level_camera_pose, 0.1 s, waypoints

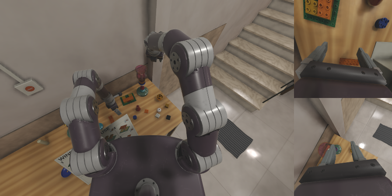R 60 489 606, 15 84 52, 97 -1 -26, 48. L -246 851 429, 15 99 3, 49 -5 -87, 94. Base. Camera 911, 0 85 53, 100 0 0
R515622401515584552597499474048 L439713357515599503549495413094 B500500500

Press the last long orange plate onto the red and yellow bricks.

L431715342508600500550496414094 B499500500
